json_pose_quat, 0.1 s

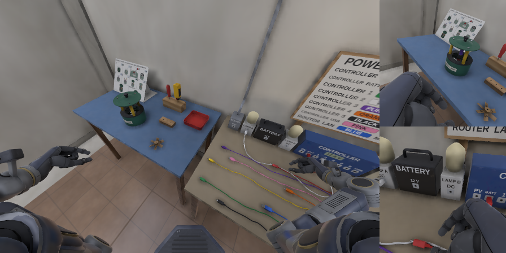R 413 -518 74, 32 48 -82, 83 -56 -1, 9, tips 15 29 124, 15 64 126, 6 43 74, -10 40 66, -22 39 59. L 360 381 261, 45 -56 -70, -78 -62 0, 9, tips 15 -30 124, 15 -64 126, 7 -44 74, -10 -40 66, -21 -39 59. Base. Head 0 46. Camera 112 0 673, 70 0 -72, 0 -100 0
{"right": {"position": [0.413, -0.518, 0.074], "rotation": [0.146, -0.841, -0.448, -0.266], "gripper": 0.009, "thumb": [0.015, 0.029, 0.124], "index": [0.015, 0.064, 0.126], "middle": [0.006, 0.043, 0.074], "ring": [-0.010, 0.040, 0.066], "little": [-0.022, 0.039, 0.059]}, "left": {"position": [0.360, 0.381, 0.261], "rotation": [0.169, 0.828, -0.402, 0.352], "gripper": 0.009, "thumb": [0.015, -0.030, 0.124], "index": [0.015, -0.064, 0.126], "middle": [0.007, -0.044, 0.074], "ring": [-0.010, -0.040, 0.066], "little": [-0.021, -0.039, 0.059]}, "base": [0.000, 0.000, 0.000], "head": [-0.001, 0.799]}

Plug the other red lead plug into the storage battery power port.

{"right": {"position": [0.414, -0.520, 0.066], "rotation": [0.142, -0.842, -0.449, -0.264], "thumb": [0.016, 0.029, 0.124], "index": [0.015, 0.063, 0.126], "middle": [0.006, 0.044, 0.074], "little": [-0.021, 0.040, 0.059]}, "left": {"position": [0.359, 0.381, 0.261], "thumb": [0.016, -0.030, 0.124]}}
